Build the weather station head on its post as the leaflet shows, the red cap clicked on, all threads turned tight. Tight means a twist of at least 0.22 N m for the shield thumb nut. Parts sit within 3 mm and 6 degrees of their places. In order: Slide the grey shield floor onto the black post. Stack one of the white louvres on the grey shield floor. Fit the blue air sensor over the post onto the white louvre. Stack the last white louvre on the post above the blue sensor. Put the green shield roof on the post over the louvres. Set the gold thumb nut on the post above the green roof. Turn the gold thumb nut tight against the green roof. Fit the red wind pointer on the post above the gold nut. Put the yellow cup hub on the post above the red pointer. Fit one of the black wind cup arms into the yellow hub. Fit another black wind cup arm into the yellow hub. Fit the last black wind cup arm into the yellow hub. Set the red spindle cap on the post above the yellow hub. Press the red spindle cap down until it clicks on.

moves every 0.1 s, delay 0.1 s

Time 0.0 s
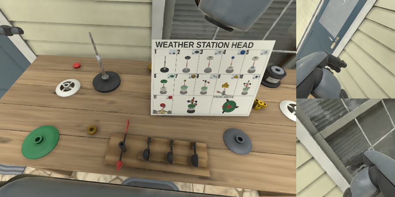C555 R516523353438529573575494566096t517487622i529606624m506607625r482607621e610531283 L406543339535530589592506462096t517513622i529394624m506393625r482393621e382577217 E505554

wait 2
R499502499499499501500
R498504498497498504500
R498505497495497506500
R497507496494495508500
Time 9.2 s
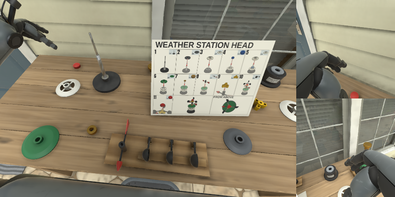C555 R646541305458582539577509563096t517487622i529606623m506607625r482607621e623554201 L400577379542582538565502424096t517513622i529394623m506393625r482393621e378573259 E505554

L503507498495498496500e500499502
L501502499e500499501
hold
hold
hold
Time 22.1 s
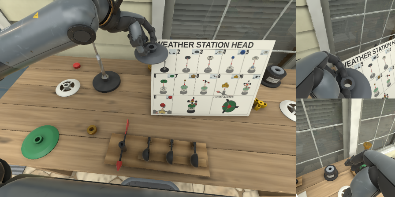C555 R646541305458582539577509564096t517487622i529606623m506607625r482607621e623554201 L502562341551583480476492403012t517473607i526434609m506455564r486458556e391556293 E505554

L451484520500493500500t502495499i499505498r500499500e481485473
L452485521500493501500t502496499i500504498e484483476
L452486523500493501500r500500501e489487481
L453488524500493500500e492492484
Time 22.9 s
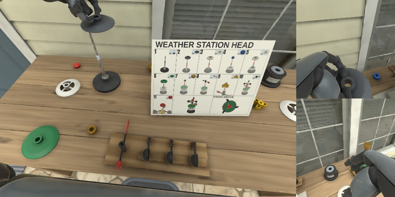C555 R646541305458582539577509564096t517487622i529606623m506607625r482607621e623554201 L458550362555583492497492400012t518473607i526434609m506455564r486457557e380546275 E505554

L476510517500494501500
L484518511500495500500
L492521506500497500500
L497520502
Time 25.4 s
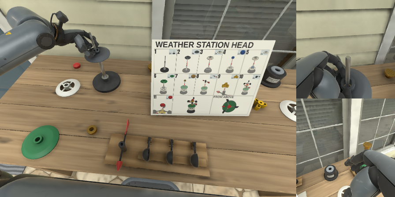C555 R646541305458582539577509563096t517487622i529606623m506607625r482607621e623554201 L447587372556583497508491401012t518473607i526434609m506455564r486457557e378558269 E505554

hold
hold
L500504500
L500510500
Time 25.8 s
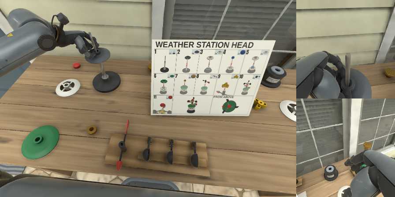C555 R646541305458582539577509563096t517487622i529606623m506607625r482607621e623554201 L447588372556583497508491401012t518473607i526434609m506455564r486457557e378558269 E505554

L500518500
L500525500
L500531500e501509498
L500534500
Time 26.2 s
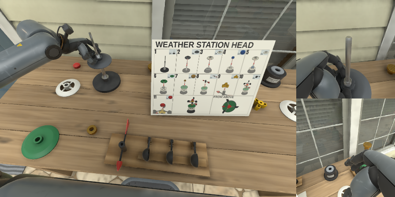C555 R646541305458582539577509563096t517487622i529606623m506607625r482607621e623554201 L447597372556583497508491401012t518473607i526434609m506455564r486457557e378561269 E505554

L500534500
L500534499
L500530500
L500524500
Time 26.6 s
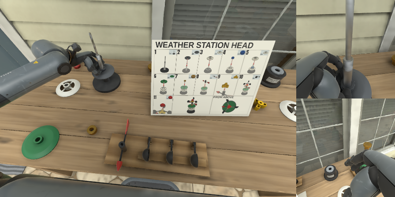C555 R646541305458582539577509563096t517487622i529606623m506607625r482607621e623554201 L447612372556583497508491401012t518473607i526434609m506455564r486457557e379567268 E505554

L500516500
L500510499
L500506500
L500505500
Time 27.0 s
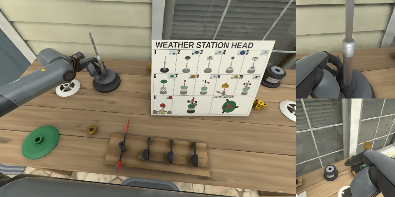C555 R646541305458582539577509563096t517487622i529606623m506607625r482607621e623554201 L447619371556583497508491401012t518473607i526434609m506455564r486457557e380571267 E505554

hold
L500501500
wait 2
Lt500498499i500502499
Lt499500500i500501500
Lt500501500i500499500
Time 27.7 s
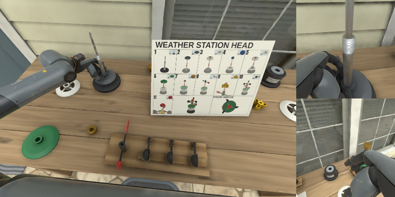C555 R646541305458582539577509563096t517487622i529606623m506607625r482607621e623554201 L447620372556583497508491401012t518473607i526434609m506455564r486457557e381572268 E505554

Lt500502500i500498500
L500500500t500503501i500498500
Lt500503500i500497500
Lt500509501i501492500m500501504r500501503
Lt500511501i501491500m500500506r500501505
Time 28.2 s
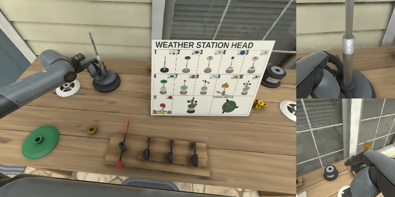C555 R646541305458582539577509563096t517487622i529606623m506607625r482607621e623554201 L447620372556583497508491401017t518476607i526431609m506455565r486457557e380572268 E505554

Lt500508500i501492500m500500506r500501505
Lt500503500i501495500m500500506r500501505
Li500497500m500501505r500501505
Li500498500
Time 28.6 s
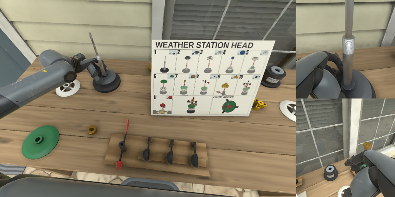C555 R646541305458582539577509563096t517487622i529606623m506607625r482607621e623554201 L447620372556583497508491401030t518485608i527422609m506456572r487459563e380572268 E505554

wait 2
L500500500
Li500501500
L498494500
L494484499
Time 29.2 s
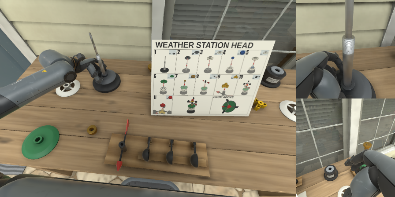C555 R646541305458582539577509563096t517487622i529606623m506607625r482607621e623554201 L447619372556583497508491401030t518485608i527421609m506456575r487460566e380572268 E505554

L484478497i500501500
L473478495
L465477494500496500500
L463473492500490500500
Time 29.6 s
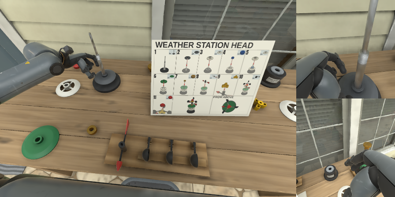C555 R646541305458582539577509563096t517487622i529606623m506607625r482607621e623554201 L438610370556583498509491401030t518485608i527422609m506456575r487460566e377565265 E505554

L465472490500485501500
L469474491500482501500
L470479492500482500500
L467486494500483500500
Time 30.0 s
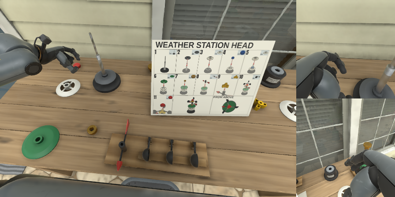C555 R646541305458582539577509564096t517487622i529606623m506607625r482607621e623554201 L423599367554583511532492406030t518485608i527422609m506456575r487460566e374548255 E505554

L461497494500486501500
L456508492500490501500
L457520490500494501500
L462531487500497501500
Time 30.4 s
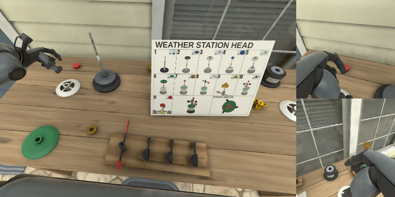C555 R646541305458582539577509564096t517487622i529606623m506607625r482607621e623554201 L406599364551583521549492413030t518485608i527422609m506456575r487460566e373548245 E505554

L471538487500497501500
L481542489500494501500
L489538493500494501500
L496529497500496500500
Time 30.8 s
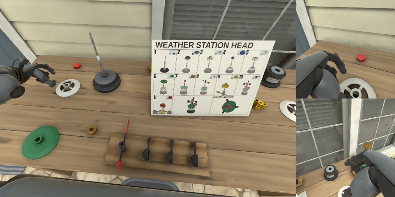C555 R646541305458582539577509563096t517487622i529606623m506607625r482607621e623554201 L395613360549584524554493416030t518485608i527422609m506456575r487460566e373556238 E505554

L499518500500498500500
L500508500
hold
hold
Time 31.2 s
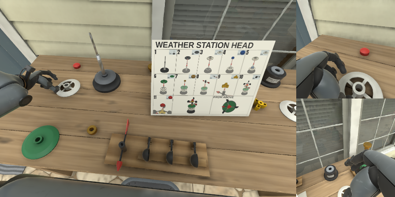C555 R646541305458582539577509563096t517487622i529606623m506607625r482607621e623554201 L393622359548584525557493418030t518485608i527422609m506456575r487460566e374562238 E505554

L507504503t500499500i500501500e500502504
L513509506t500496499i500504499m500500499r500500499
L514513507t500499500i500501500m500499500r500500501
L511515505t500495499i500504499m500500499r500500499
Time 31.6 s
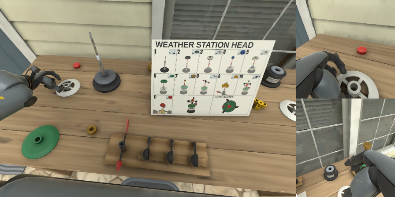C555 R646541305458582539577509563096t517487622i529606623m506607625r482607621e623554201 L397624361547584525557493418027t518483608i527424608m506456574r487460566e374564240 E505554

L507513503t500499500i500500501m500500501r500500501
L503509501
L501505500
hold
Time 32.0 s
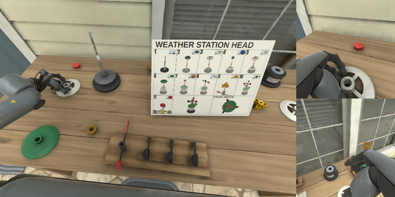C555 R646541305458582539577509563096t517487622i529606623m506607625r482607621e623554201 L400629362548584525557493418025t518482607i527425609m506456575r487460567e375570241 E505554

Lt500501500
L500500500
Lt500498500i500503500
Lt500495500i500505500
Li500505500
Li500505500
Lt500498500i500505500
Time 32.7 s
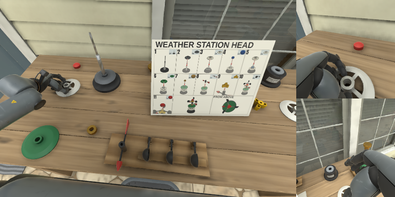C555 R646541305458582539577509563096t517487622i529606623m506607625r482607621e623554201 L400630362548584525557493418020t518479607i526429609m506456575r487460567e375570241 E505554

Li500505500
Lt500498500i500505500
Lt500497500i500505500
Lt499500500i500501500
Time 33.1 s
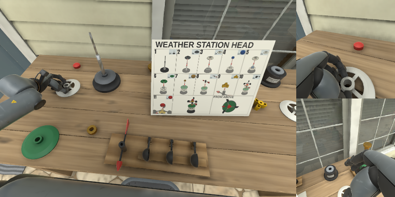C555 R646541305458582539577509563096t517487622i529606623m506607625r482607621e623554201 L400630362548584525557493418015t518477608i526434609m506456575r487460567e375570241 E505554

Lt500498499i500503498m500500499r500500499
Lt501495498i500505497m500500497r500500497
Lt501492498i499507496
Lt501493498m500500497r500500497
Lt501492497i499510496m500500497r500500497
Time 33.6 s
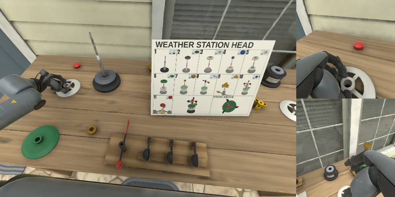C555 R646541305458582539577509563096t517487622i529606623m506607625r482607621e623554201 L400630362548584525557493418013t517475607i526435609m506456573r487459564e375570241 E505554

Lt501493498i499509497m500500497r500500497
Lt501497499i500506498m500500497r500500497
Lm500500497r500500497
L500500500m500500497
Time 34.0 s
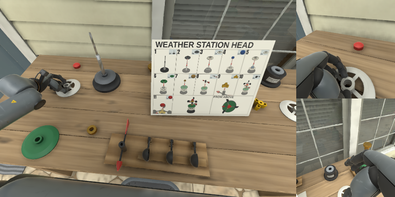C555 R646541305458582539577509563096t517487622i529606623m506607625r482607621e623554201 L400629362548584525557493418012t517474608i526435610m506456569r487459561e375570242 E505554

L500497500m500500497r500499498
L500494500
L500490500
L500487501m500499499r500499499
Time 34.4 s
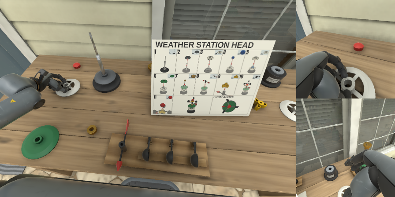C555 R646541305458582539577509563096t517487622i529606623m506607625r482607621e623554201 L400628362548584525557493418012t517474608i526435610m506456566r487459558e375569241 E505554

L502480503
L505471506500499500500
L510463512500497501500e497483511
L515458518500495500500
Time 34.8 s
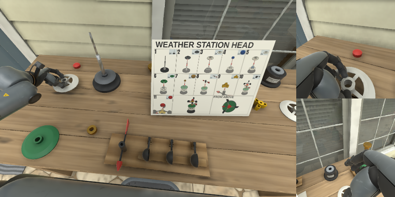C555 R646541305458582539577509563096t517487622i529606623m506607625r482607621e623554201 L401620363547584526557493418013t517474608i526435610m506455565r487458558e374565242 E505554

L519456523500495500500
L521457525499494500500t501496498i500507497m500500499
L523457524500494500500t501495498r500500499
L523456523500495500500t501494497i499509496
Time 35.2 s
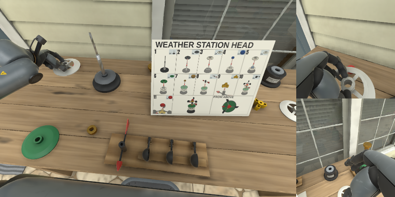C555 R646541305458582539577509563096t517487622i529606623m506607625r482607621e623554201 L408601372545584529564492423013t517474608i526435610m506455565r487458557e374560252 E505554

L523455520500496500500t501493497
L523454517500497500500t501492497i499510495r500499500
L523453513500498500500t502492497i499511495e508490529
L523452508
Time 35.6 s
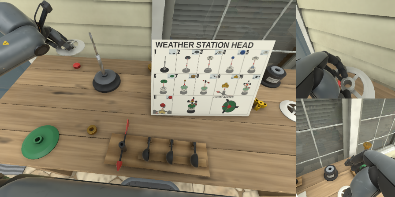C555 R646541305458582539577509563096t517487622i529606623m506607625r482607621e623554201 L418582381543584532569492428013t516474608i526435610m506455564r486458557e377558266 E505554

L525452501501502500500
L529455494501505500500
L531461487500506500500
L531468482500507500500t502495498i499508496m500500499
